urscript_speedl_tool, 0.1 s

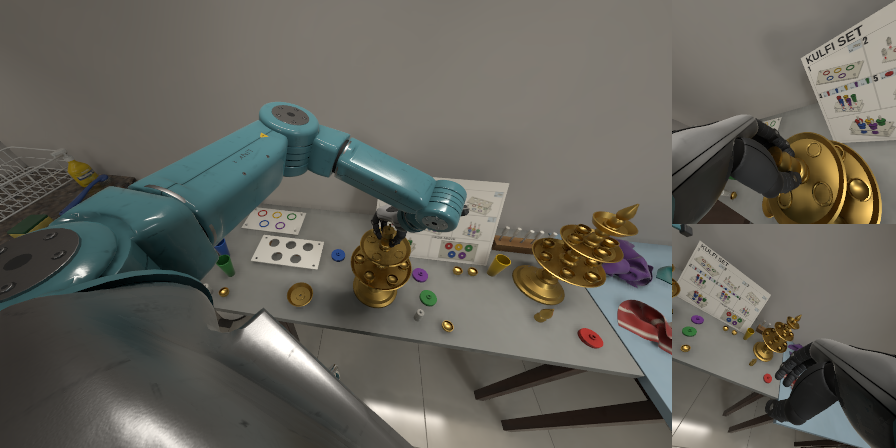R 514 283 -3, 0 100 1, 46 -1 89, 30, tips 15 25 124, 24 70 125, 6 70 125. L 134 445 382, 0 100 0, 53 0 -84, 20, tips 16 -29 124, 24 -64 125, 6 -65 125. Base. Head 39 46. Camera 700, 0 72 70, 100 0 0

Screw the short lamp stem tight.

speedl(in_tool([0.000, 0.000, 0.000, 0.00, 0.00, 0.00]), a=5) # right
rq_move(175) # right
set_thumb([0.000, 0.000, 0.000]) # right
set_index([0.000, 0.000, 0.000]) # right
set_middle([0.000, 0.000, 0.000]) # right
speedl(in_tool([0.004, -0.008, 0.001, 0.01, 0.00, 1.68]), a=5) # left
rq_move(241) # left
set_thumb([0.000, 0.000, 0.000]) # left
set_index([0.000, 0.000, 0.000]) # left
set_middle([0.000, 0.000, 0.000]) # left
set_base([0.000, 0.000, 0.00])
set_head([0.00, 0.00])
